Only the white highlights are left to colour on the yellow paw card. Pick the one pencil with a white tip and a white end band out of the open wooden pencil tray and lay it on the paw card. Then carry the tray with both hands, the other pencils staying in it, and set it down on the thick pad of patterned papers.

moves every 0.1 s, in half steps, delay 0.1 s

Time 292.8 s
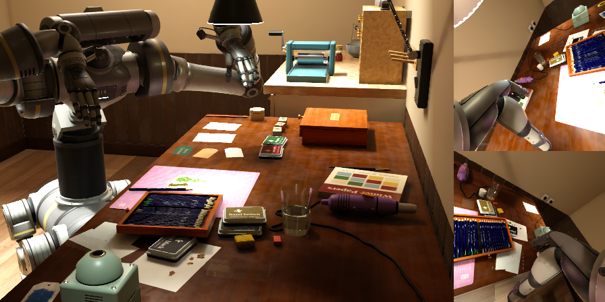C517 R420575549500600500553500415080t513490603i518589604m503590605r489590602l476588586e341555532 L507570630500600500447500585081t513510603i518411604m503410605r489410602l476412586e517584698

hold
Lt506497501i500497499m500499500
Lt531478501i501492497m500492499r500497499
Lt549452489i503479488m500478494r499490496l498496498
Lt543430472i504474481m500472489r497477487l495492494
Lt510425460i504477481m500475486r496474483l492487488
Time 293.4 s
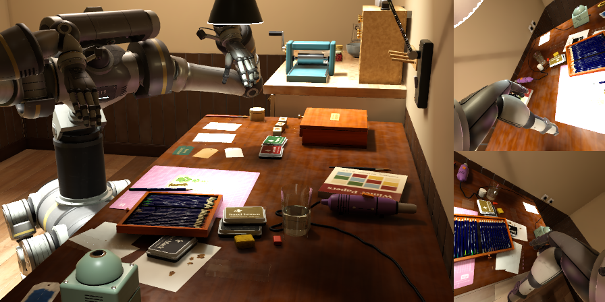C517 R420575549500600500553500415080t513490603i518589604m503590605r489590602l476588586e341555532 L507570630500600500447500585077t543492604i519403601m503401604r489406601l476412585e517584698

Lt488446469m500482486r497483488l492488488
Li501496496m500492493r499492493l495494494
L500500500t491492496i499500500m500499499r499497497l497497497
Lt495505505i494520515m500519512r500507506l499501501
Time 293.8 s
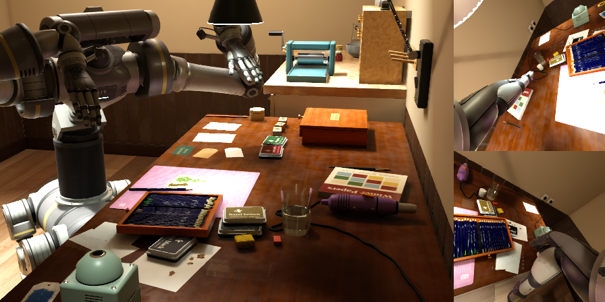C517 R420575549500600500553500415080t513490603i518589604m503590605r489590602l476588586e341555532 L507570630500600500447500585026t554417565i522383585m503374588r486382586l468401576e517584698

Lt493517510i492549522m500564512r502542517l501519510
Lt485529509i494566516m501580486r505576499l509553506
Lt475536500i498552505m502565464r506573467l513563481
Lt477530495i500526498r504543458l510545466
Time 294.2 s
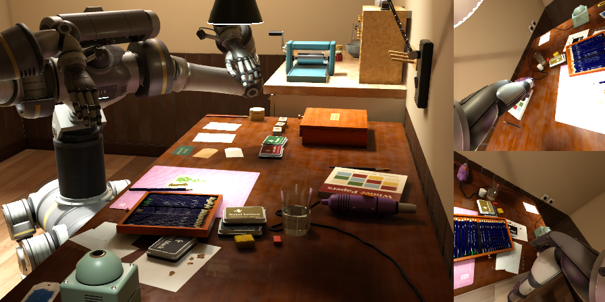C517 R421575549500600500553500415080t513490603i518589604m503590605r489590602l476588586e341555532 L507570630500600500447500585000t543430574i514429608m503434600r488424601l471423588e517584698

Lt484520495m501507484l507516469
Lt491511498i500505498m500502494l503501485
Lt496503498m500500495r500500495
Rm500499500 Lt497502498m500500496l500500498
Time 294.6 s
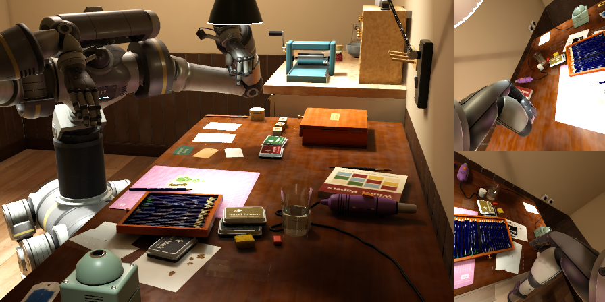C517 R421575549500600500553500415080t513490603i518589604m503590605r489590602l476588586e341555532 L507570630500600500447500585000t520461570i514456606m505463566r492467559l481468552e517584698

Ri498500500m500484499r500491501l500498501 Li500501500
Ri496500500m500463488r500464495l502480506 Lt499501499
Ri496500500m501453468r502446473l505455497
Ri497500500m502464463r502456456l506448473
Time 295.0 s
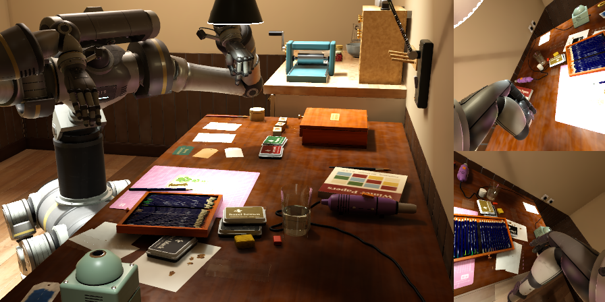C517 R421575549500600500553500415078t513490603i516589604m503572603r489577603l477582588e341555532 L507570630500600500447500585000t518463568i514459605m505463562r492466556l481468550e517584698

Rm501484473l503467461
Rm501496488l502489470
Rm500499494l500500486
Rm500500496r500501496l501500496
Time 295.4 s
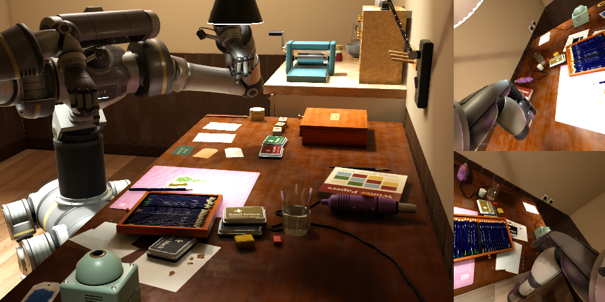C517 R421575549500600500553500415060t513489603i513589604m505537566r491533560l482532555e341555532 L507570630500600500447500585000t518463568i514460605m505463562r492466556l481468550e517584698

Rr500500498
R501502504504500499500r500500498l500500499
R503508508508498501500r500500499
R508512513512496500500
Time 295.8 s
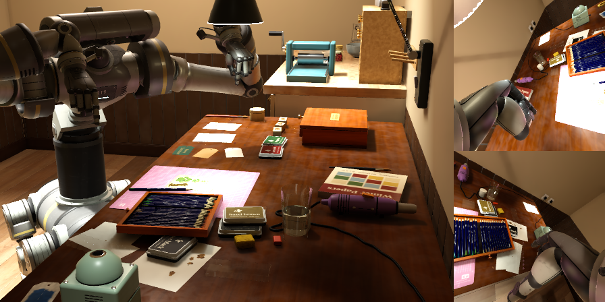C517 R421575549500600501553501415060t513489603i513589604m505537563r491533557l482532551e341555532 L507570630500600500447500585000t518463568i514460605m505463562r492466556l481468550e517584698

R511514518518494499500l500501499e502504500
R512518524524494498500r500501499e500506500
R513520530530494499500e502510498
R516520538536494498500e504512497
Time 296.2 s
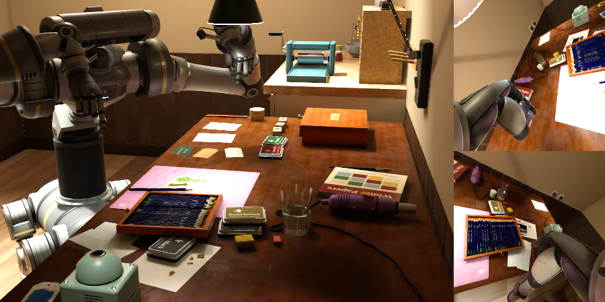C517 R423578553500599514556512418060t513489603i513589604m505537563r491533556l482533550e341556532 L507570630500600500447500585000t518463568i514460605m505463562r492466556l481468550e517584698

R517518544540494498500e504514497
R518514550546494497500e504516497
R521512555552496496500e504520497
R523504557558498495500e504520497
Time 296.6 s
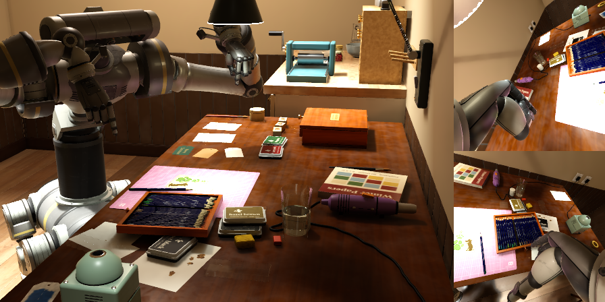C517 R426582564500590544560535428060t513489603i513589604m505537563r491534556l482533550e342559531 L507570630500600500447500585000t518463568i514460605m505463562r492466556l481468550e517584698

R524492559562500494500e504522497
R527482556568504495500e506524497
R531472552574508494500e506526499
R535460543576512496500e504528499
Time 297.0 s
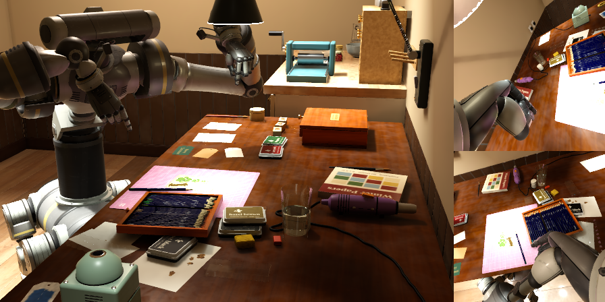C517 R432580578503560580562562451060t513489603i513589604m505537563r491534556l482533550e344564531 L507570630500600500447500585000t518463568i514460605m505463562r492466556l481468550e518584698

R539450530581516497500e506530499
R545442513585522498500e504532499
R551438490587528500500e502534502
R555438465590532504500e502534502
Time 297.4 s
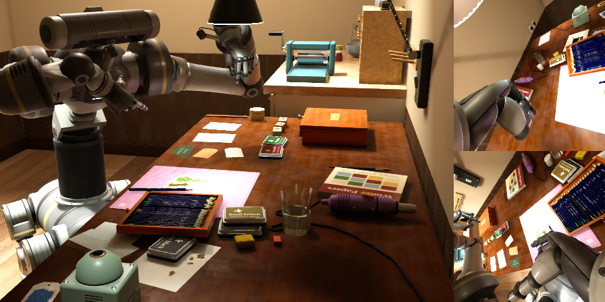C517 R441567586515503599559580488060t513489603i513589604m505537563r491534556l482533550e345570530 L507570630500600500447500585000t518463568i514460605m505463562r492466556l481468550e518584698

R559444442592536507500e502536502
R565460414595540513500e503538504
R566480392596544517500e503536506
R561504377595546521500e501538506
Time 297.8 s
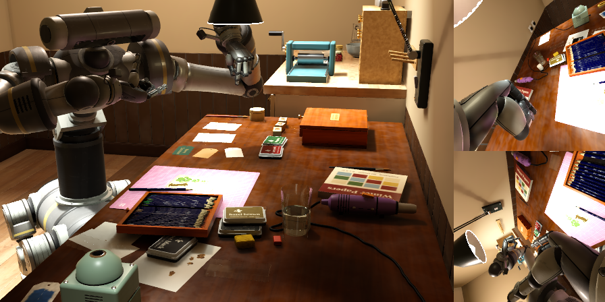C517 R455553572542443570557577529060t513489603i513589604m505537563r491534556l482533550e346578531 L507570629500600500447500585000t518463568i514460605m505463562r492466556l481468550e518584698

R557534365594546527500e503538506
R553558368590544530500e507534505
R549570393582538531500e515526504
R550576421574532535500e524516500
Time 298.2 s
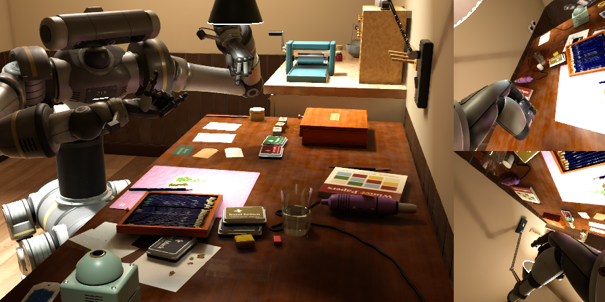C517 R470559542569428502559557558060t513489603i513589604m505537563r491534556l482533550e347585532 L507570629500600500447500585000t518463568i514460605m505463562r492466556l481468550e518584698

R548580431567532538500e530506497
R539580427558536543500
R524578423552536548500e527486494
R507578430551534552500e525480494
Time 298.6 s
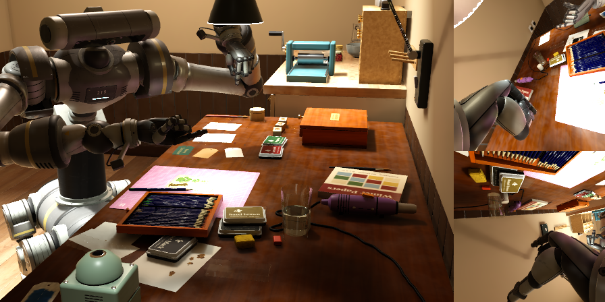C517 R480577523579462452561542567060t513489603i513589604m505537563r491534556l482533550e353587532 L507570630500600500447500585000t518463568i514460605m505463562r492466556l481468550e517584698

R493582446547530555500e523480494
R485580470546524557500e525482494
R476576488548518557500e526482496
R468566505545512555500e524480496
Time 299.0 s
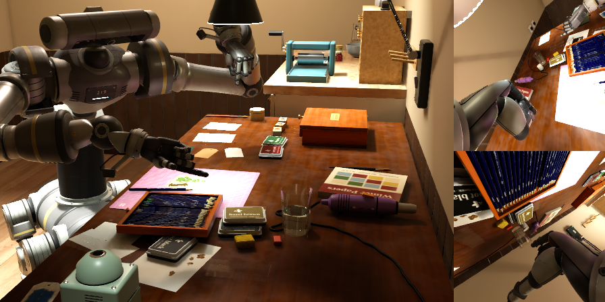C517 R479597510570516430559542569060t513489603i513589604m505537563r491534556l482533550e359583530 L507570630500600500447500585000t518463568i514460605m505463562r492466556l481468550e518584698

R460554517543508554500
R455542523543504550500
R452530526542502546500
R448516527540502544500
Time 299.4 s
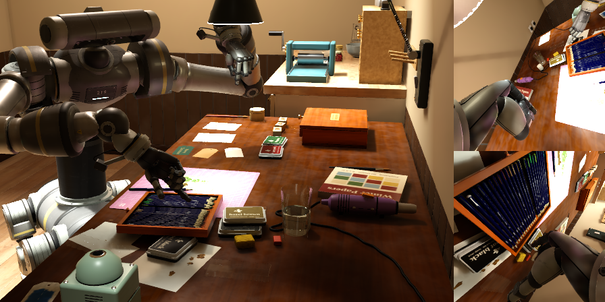C517 R470611513549563440547539579060t513489603i513589604m505537563r491534556l482533550e363579530 L507570630500600500447500585000t518463568i514460605m505463562r492466556l481468550e517584698

R448504529537498541500
R453496532536494535500
R454490532533494531500
R456484529531492529500
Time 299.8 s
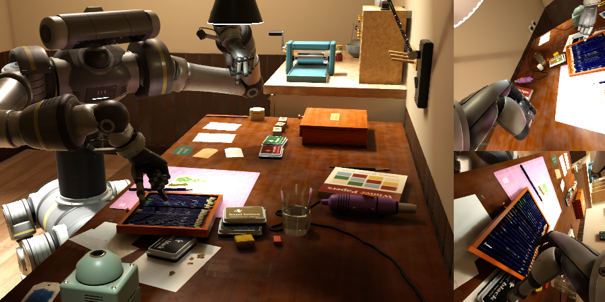C517 R458614521527589462535527590060t513489603i513589604m505537563r491534556l482533550e365576529 L507570630500600500447500585000t518463568i514460605m505463562r492466556l481468550e517584698

R460478527528490526500
R463476524524490522500
R469478521521490519500
R473478519521490517500
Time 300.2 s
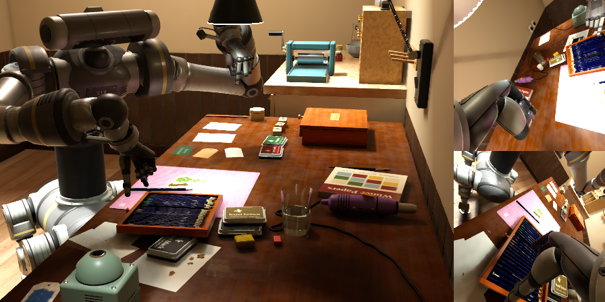C517 R448609527510598483524514596060t513489603i513589604m505537563r491534556l482533550e367574529 L507570630500600500447500585000t518463568i514460605m505463562r492466556l481468550e517584698

R476480516516492514500e504488499
R482482511514494510500
R485484508511494508500
R489490506507494505500
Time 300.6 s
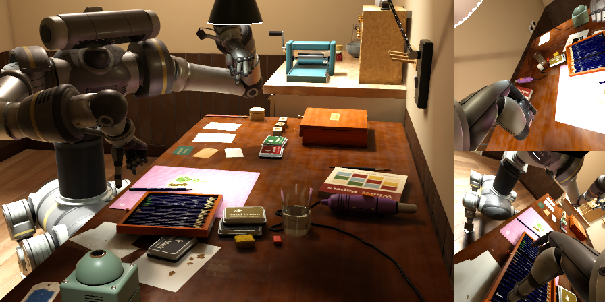C517 R443605531501600497517503598060t513489603i513589604m505537563r491534556l482533550e368572529 L507570630500600500447500585000t518463568i514460605m505463562r492466556l481468550e517584698

R492494503505498503500
R496498501502500502500
R500500500
hold
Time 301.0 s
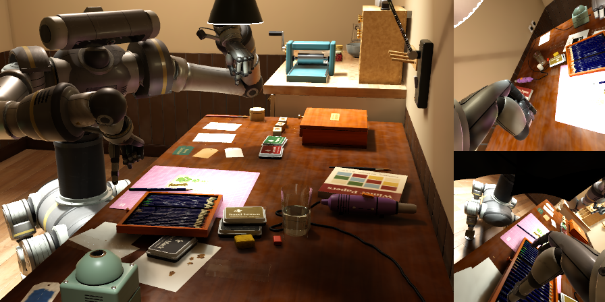C517 R441603532498600501515500599060t513489603i513589604m505537563r491534556l482533550e368572529 L507570630500600500447500585000t518463568i514460605m505463562r492466556l481468550e517584698

hold
Rt500501500i500499500 L498508490498502500500e497500507
Rt500504501i500496501 L498518478498504500500
Rt500507501i500493501 L496534462496508499500
Rt500509498i500491497 L493546446494510499500
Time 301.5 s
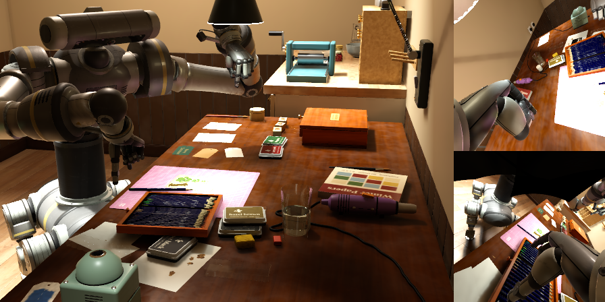C517 R441603532498600501515500599058t513491604i513587604m505537563r491534556l482533550e368572529 L506572627500600499448500585000t518463568i514460605m505463562r492466556l481468550e517584699

R498500500t500511493i500490492 L493556432492512499500
Rt500511488i500490488 L491560422492514499500
Rt500510488i500491489 L492554424492514499500
Rt500510492i500491494 L493548430492512499500e509472492
